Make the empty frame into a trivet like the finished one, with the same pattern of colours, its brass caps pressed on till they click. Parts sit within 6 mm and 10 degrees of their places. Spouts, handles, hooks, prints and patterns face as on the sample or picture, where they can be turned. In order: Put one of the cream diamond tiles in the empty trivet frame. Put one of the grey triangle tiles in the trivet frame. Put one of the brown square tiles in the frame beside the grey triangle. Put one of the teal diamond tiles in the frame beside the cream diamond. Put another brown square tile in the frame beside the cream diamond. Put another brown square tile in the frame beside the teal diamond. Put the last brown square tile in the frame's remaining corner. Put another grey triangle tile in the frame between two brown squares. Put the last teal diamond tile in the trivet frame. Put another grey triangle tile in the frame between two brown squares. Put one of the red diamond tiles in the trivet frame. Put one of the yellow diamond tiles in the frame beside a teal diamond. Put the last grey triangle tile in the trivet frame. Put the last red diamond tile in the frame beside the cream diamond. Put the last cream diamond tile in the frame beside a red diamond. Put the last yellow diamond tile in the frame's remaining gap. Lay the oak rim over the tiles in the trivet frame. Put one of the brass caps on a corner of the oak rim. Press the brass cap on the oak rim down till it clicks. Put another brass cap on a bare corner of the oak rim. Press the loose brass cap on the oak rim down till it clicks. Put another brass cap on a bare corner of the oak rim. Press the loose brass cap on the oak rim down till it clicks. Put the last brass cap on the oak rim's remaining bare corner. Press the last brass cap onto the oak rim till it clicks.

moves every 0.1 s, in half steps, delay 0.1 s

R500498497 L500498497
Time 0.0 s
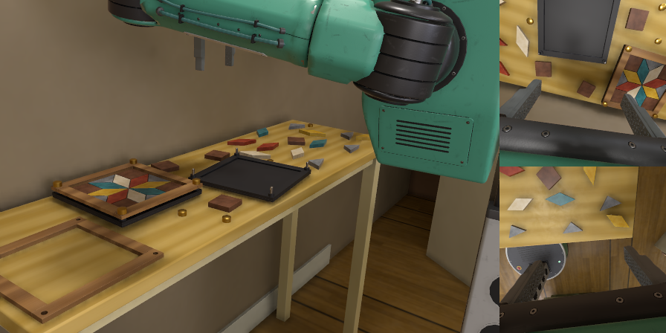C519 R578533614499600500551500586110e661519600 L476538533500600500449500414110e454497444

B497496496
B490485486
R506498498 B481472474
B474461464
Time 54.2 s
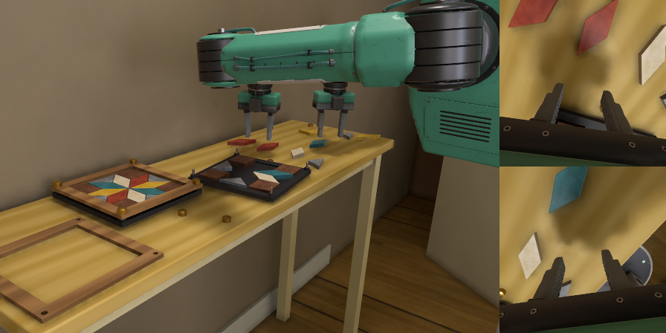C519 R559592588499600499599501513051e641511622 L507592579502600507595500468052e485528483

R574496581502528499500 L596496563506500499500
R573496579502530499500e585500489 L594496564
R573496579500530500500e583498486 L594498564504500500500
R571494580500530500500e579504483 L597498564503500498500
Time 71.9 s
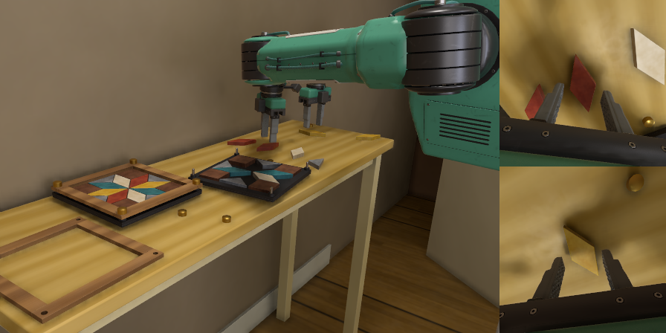C519 R551600641500600499575501566052e640516622 L513599597499600500538500407052e505530504

R501518497 L500518496
R501510497501500502500 L500510496
L500504496
hold
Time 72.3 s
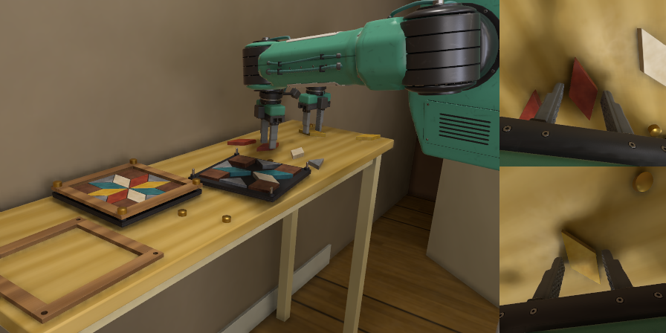C519 R551604641499600499575501566052e639518622 L513603597500600500538500407052e506532505

hold
L501498497500500500460
L501498497500500500460
L502498496500500500460
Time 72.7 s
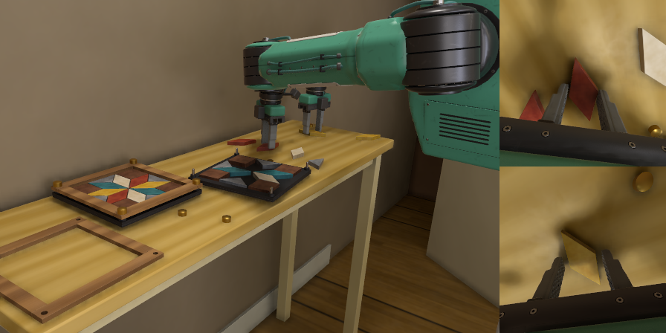C519 R551604641499600499575501566052e639518622 L513604597500600500538500407037e507533505

hold
L500490496
L500474496
L498458489500496500500
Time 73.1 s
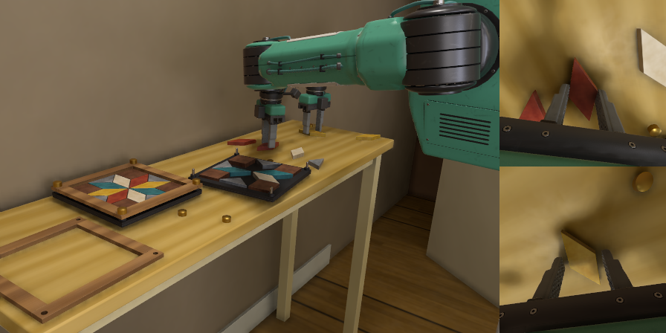C519 R551604641499600499575501566052e639518622 L513603597499600500538500407037e506532505

L496450474500492500500
L492450453502486499500
L486454433500478500500
L483464416500472500500
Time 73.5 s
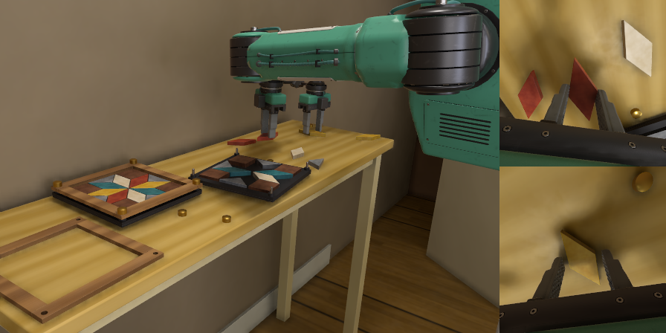C519 R551604641499600499575501566052e639518622 L512593590499600501545501411037e499527500

L483482405499468498500
L481494398499464498500
L480500397499464498500
L480500397500464500500
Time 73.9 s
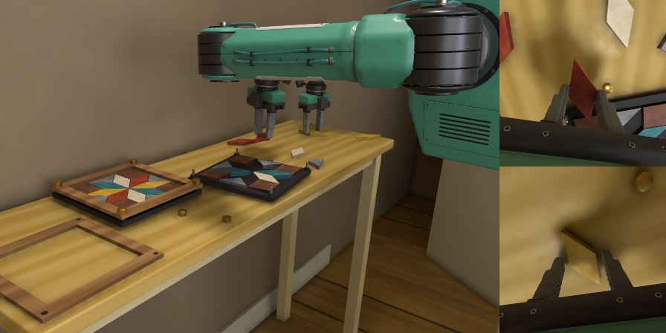C519 R551604641499600499575501566052e639518622 L508590571499600501565501424037e485525484

L480500397497464499500
L482504403497466499500
L484514414499470498500
L487522430500476500500
